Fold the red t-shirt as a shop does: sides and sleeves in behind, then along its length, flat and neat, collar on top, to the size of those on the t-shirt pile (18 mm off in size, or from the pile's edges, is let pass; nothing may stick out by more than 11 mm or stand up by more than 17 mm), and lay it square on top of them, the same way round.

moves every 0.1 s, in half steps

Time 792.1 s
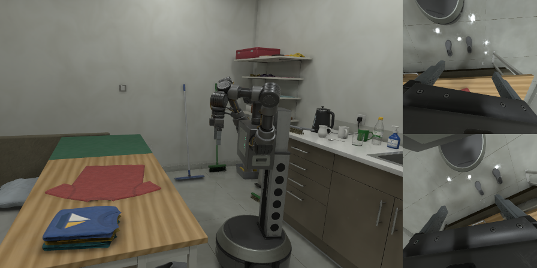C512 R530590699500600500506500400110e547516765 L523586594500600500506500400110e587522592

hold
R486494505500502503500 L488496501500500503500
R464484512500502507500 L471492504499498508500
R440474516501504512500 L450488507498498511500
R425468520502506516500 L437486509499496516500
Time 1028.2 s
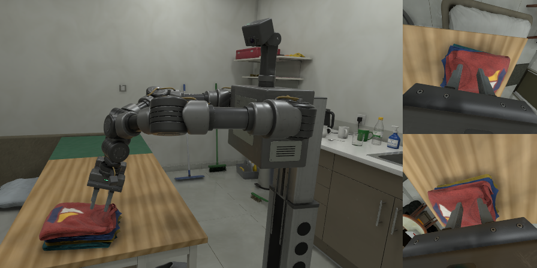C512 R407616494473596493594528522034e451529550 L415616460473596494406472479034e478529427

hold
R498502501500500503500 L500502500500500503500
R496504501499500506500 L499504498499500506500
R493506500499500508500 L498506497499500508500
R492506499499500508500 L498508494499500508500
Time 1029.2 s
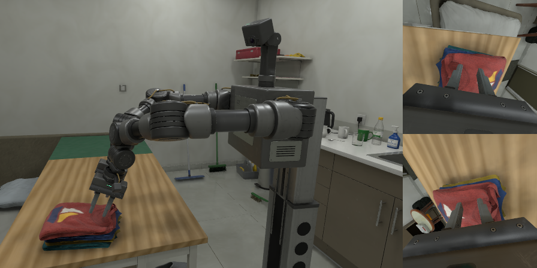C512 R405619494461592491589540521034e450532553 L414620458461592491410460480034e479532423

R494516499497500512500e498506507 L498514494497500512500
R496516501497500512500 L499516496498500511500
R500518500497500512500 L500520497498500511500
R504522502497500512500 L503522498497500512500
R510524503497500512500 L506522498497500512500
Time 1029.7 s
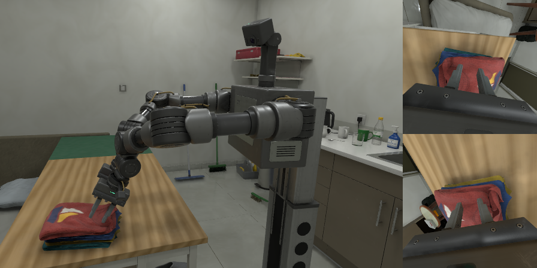C512 R404624494451586488584550519034e450535555 L414624457452587489415451481034e480536420

R514522505498500511500 L510522500497500512500e501510492
R519520506498500511500 L516520501498500511500
R523518508499500508500 L520518503499500508500
R529516509499500506500 L524516502499500508500
R530512510 L528514504
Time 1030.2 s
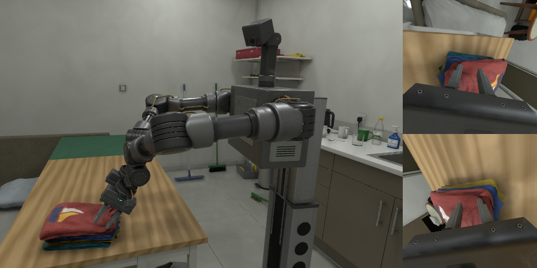C512 R409629496444582487580557519034e449539558 L418629457444582487420443482034e481539418

R530510510 L528512504
R528508512 L528508504
R527506510 L526506506
R524504510 L524504505
R520502507e498494501 L521502505
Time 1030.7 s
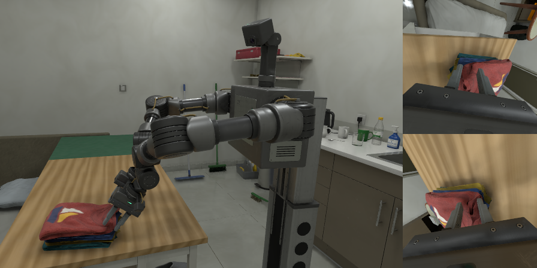C512 R416631498444582487580558518034e449541560 L425631458444582487420442482034e481541417

R516490505500500497500 L517490503499500496500
R513478501501500492500 L512476503501500492500
R509468499503500488500 L506466505502500489500
R505466496504500485500 L504466505503500488500
R500466493504500485500 L498466504504500485500
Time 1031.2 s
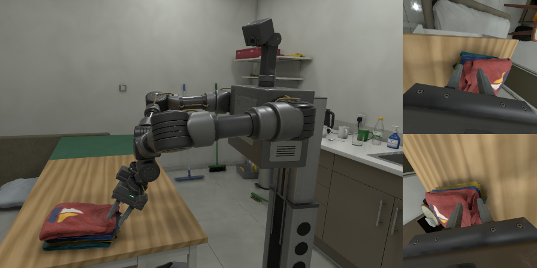C512 R419626498450586488584551520034e449535560 L428626460449585488417448481034e481537417

R493466490503500483500 L491466501504500482500
R486470488504500482500 L484470502506500481500e494468509
R482476489504500482500 L480476500504500482500
R479482488504500485500 L479482498503500483500
R480488490503500488500 L480486497502500486500
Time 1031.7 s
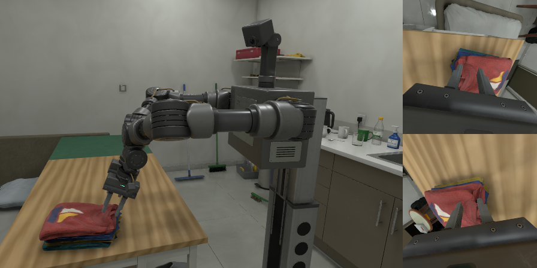C512 R416619496463593491590538521034e449530557 L424619459463593492410462480034e480530419

R488494494501500492500 L487494499
L494496499
L500498500500500500500
hold
hold
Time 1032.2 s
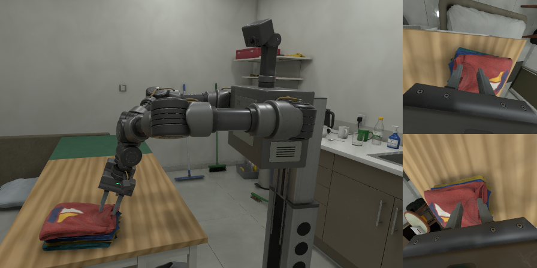C512 R414618495467594492592534521034e449530555 L422618459466594492408465479034e480530420

R499504496500500497495 L498506501500500497495
R497508492502500493500 L497510502502500493500
R496516491503500490500 L495516504503500490500
R496520491503500490500 L494520502502500489500
R496524491502500489500 L495526504502500489500
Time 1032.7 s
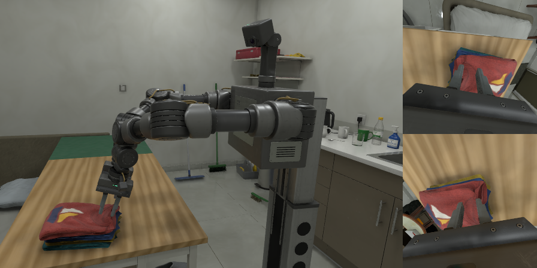C512 R413621493472596493593529522029e450532551 L421621460472596494407471479029e479532423

R496526491502500489500 L495528504502500489500
R495530494503500490500 L495530504503500490500
R495534494503500490500 L496532501503500490500
R495534496502500493500 L497534500501500492500
R495532496501500494500 L496532501501500494500
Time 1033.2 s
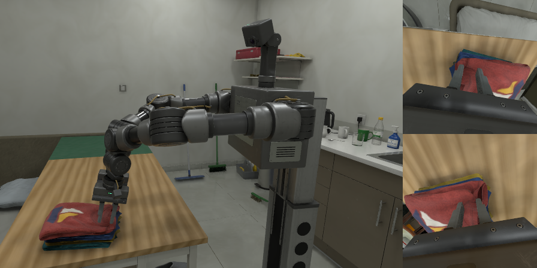C512 R412629491481598495595520522029e453538544 L420629460481598496404480478029e478537429

R496530498 L498530501
R497526500500500497500 L497526500500500497500
R500516500 L500516500
hold
hold
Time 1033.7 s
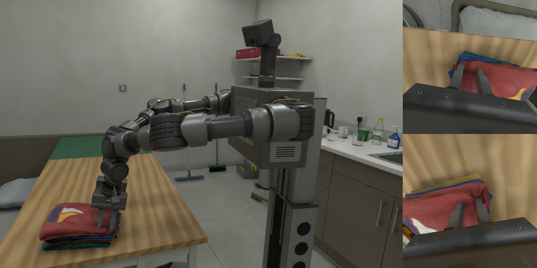C512 R412634491483598496596517522029e454542541 L420634460483598496404483479029e478541432

hold
hold
R502500499500500497495 L503500500502500499495
R504502499 L506500501500500497500
R506504501502500496500 L506502501500500497500
R507502502500500497495 L506502501500500497505
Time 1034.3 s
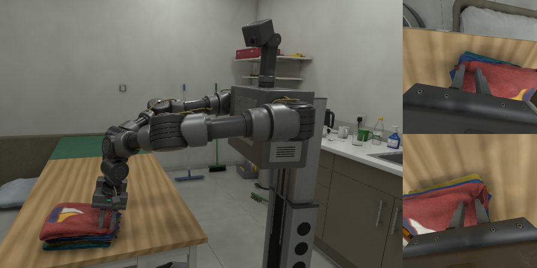C512 R412634491485599497596515523021e454542540 L421634461484599497404484478023e478541432

R507500502500500497495 L506500501500500497505
R505500504500502497495 L506500501500500497505
R506502501502500499495 L507500502500500497505
R507502500500500500495 L507502502500500500505
R507502500500500500496 L507500502500500500505
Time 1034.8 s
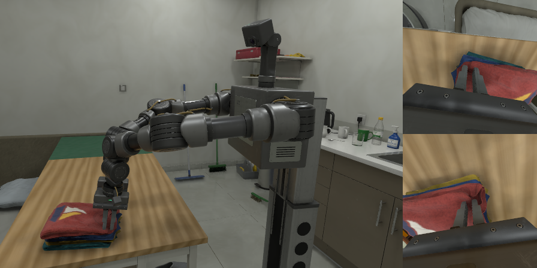C512 R414635492486599497596514522011e454542541 L422635461486599497403486478009e478541432

R507500502500500500497 L506500501500500500505
R504500502500500500497 L503500500500500500505
L502500499500500500505
R500500500500500500497 L500500500500500500490
hold
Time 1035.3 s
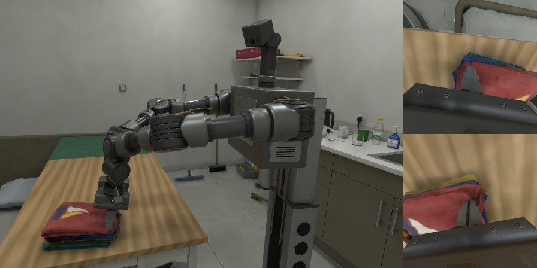C512 R414635492486599497596514522005e454542542 L423635461486599497403486478000e478541431

hold
hold
hold
R502500499500500500505
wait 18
L500492500
L500484500501500502512
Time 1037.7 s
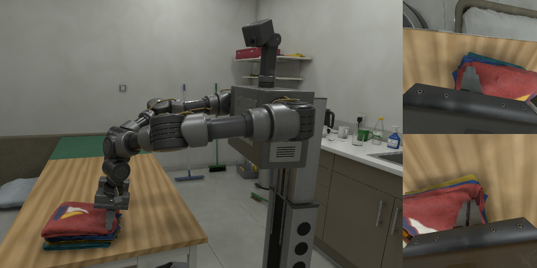C512 R414635492486599497596514522005e454542542 L423634461486599497403486478000e478541431

L497480500500500503500
L494480499500500503522
L489484498
L485488496500500500508
L478492494
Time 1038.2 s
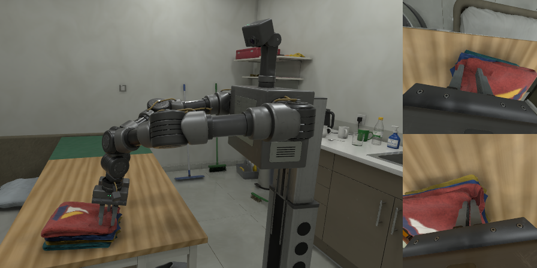C512 R414635492486599497596514522005e454542542 L421630460485599497404484478030e478539431

L472494493
L478498494
L488506497
L496514498
L499522498
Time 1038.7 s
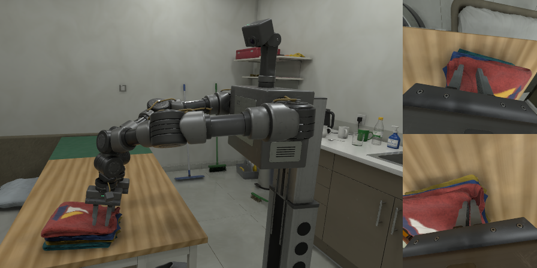C512 R414635492486599497596514522005e454542542 L416630459485599497404484478030e477540435

L500524500
L498522501
L498512501
L500506500
hold
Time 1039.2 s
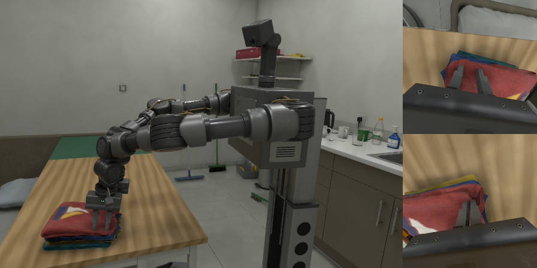C512 R414635492486599497596514522005e454542542 L416635459485599497404484478030e477543436

hold
hold
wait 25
L500500500500500500495
L497502500
L497502500500500500495
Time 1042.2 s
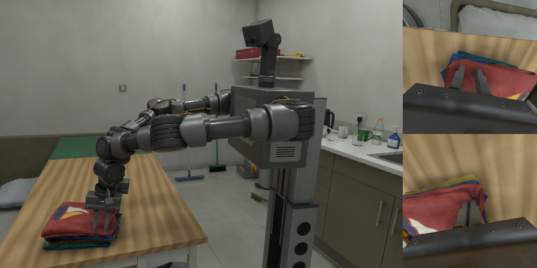C512 R414635492486599497596514522005e454542542 L416635459485599497404484478020e477543436

L497502500
L497500500500500500495
L496500501
L496500501500500500495
L496500498
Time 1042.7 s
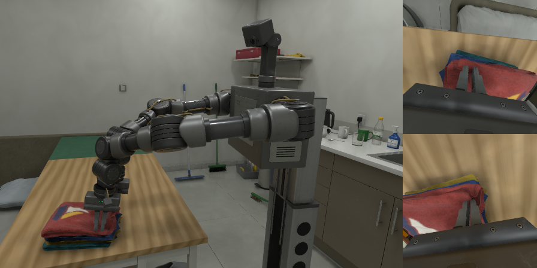C512 R414635492486599497596514522005e454542542 L415635459485599497404484478010e477543438

L496500498500500500497
hold
hold
hold
L500498500500500500497
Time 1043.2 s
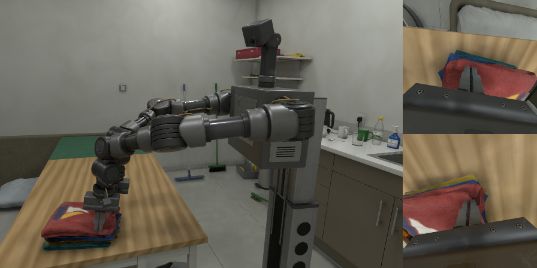C512 R414635492486599497596514522005e454542542 L414635459485599497404484478000e477544439

hold
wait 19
R501496502
R501492502 L503498500
R501488502 L506498501
R501488502 L507498502
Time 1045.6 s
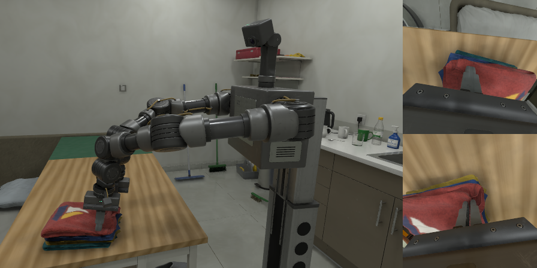C512 R415633492486599497596514522005e454541542 L415635459485599497404484478000e477543438

R501488502 L508498501
R502490503e498486504 L508498501
R506490505 L508500501
R508492507 L508500504
R509492506 L508500504
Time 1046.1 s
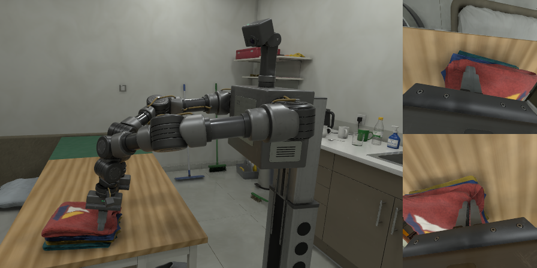C512 R416631493486599497596515522005e453538544 L417635459485599497404484478000e477543436

R509494509 L508500504
R509496509 L506500501
R508498507 L506500501
hold
R504500502
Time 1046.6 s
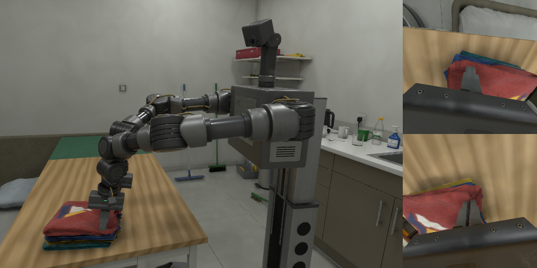C512 R417630494486599497596515522005e452538547 L418635460485599497404484478000e477542434

hold
hold
hold
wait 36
R500506500 L500494500
R500510500 L500490500
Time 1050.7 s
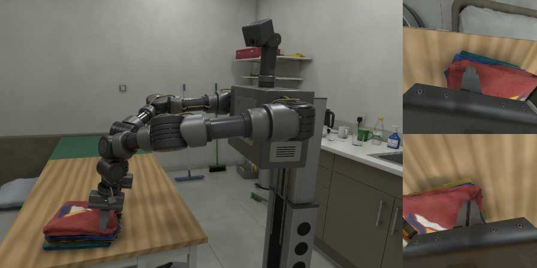C512 R417631494486599497596514522005e452538547 L418634460485599497404484478000e477542434

R500514500 L500486500e499484498
R500512500500500500510 L501486502500500500510
R503508500500500500509 L501484502
R503504500500500500519 L503482500500498500520
R500498500 L502480499
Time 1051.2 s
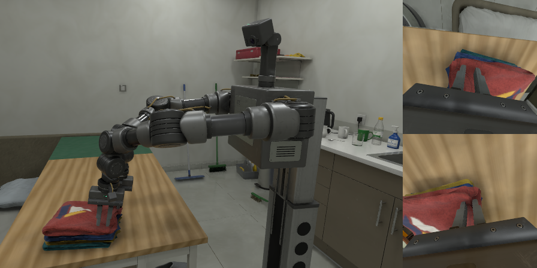C512 R418633494486599497596514522014e452540546 L418630460485599497404484478020e477539433

R499494498500500500514 L500480500500500500505
R500486500 L502482499
R500478500500500500506 L503482498500500500507
R498470501 L508480497
R500466500500500500507 L508476497498500501508
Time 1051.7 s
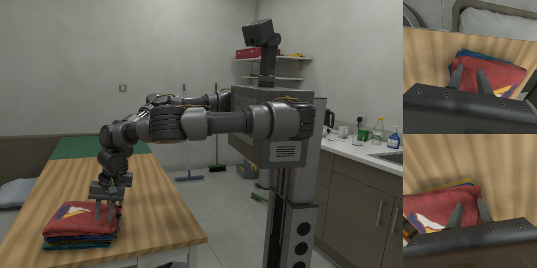C512 R417628494486599497596514522040e452537547 L419625459484599496404484478039e477536431

R497462502 L508472494
R492460506498500501507 L509472496500500503507
R485462511500500503500 L509474496
R483468510500500503504 L508476497500500500505
R481472509500500503500 L506478498
